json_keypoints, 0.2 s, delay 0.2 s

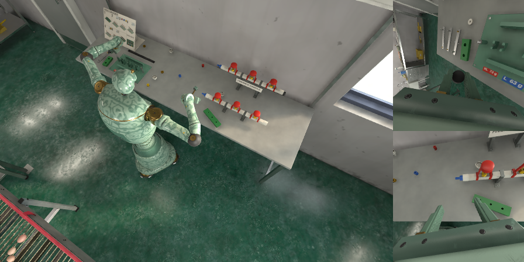R 389 -348 1106, 60 10 -79, 17 -99 0, 72. L 469 606 1080, -7 69 -72, -5 -72 -69, 26. Base. Camera -370 -849 2437, 35 23 -91, 51 -86 -2
{"right": {"points": [317.0, -360.6, 1201.3, 381.7, -303.3, 1106.2, 397.3, -393.6, 1106.6]}, "left": {"points": [477.9, 522.7, 1165.9, 468.1, 589.0, 1063.7, 470.5, 622.4, 1095.6]}, "base": [0.0, 0.0, 0.000]}

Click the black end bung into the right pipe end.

{"right": {"points": [317.0, -361.7, 1200.9, 381.7, -304.4, 1105.8, 397.3, -394.7, 1106.1]}, "left": {"points": [478.0, 521.3, 1166.6, 468.4, 590.7, 1067.3, 470.4, 618.1, 1093.6]}, "base": [5.7, -26.6, -0.015]}
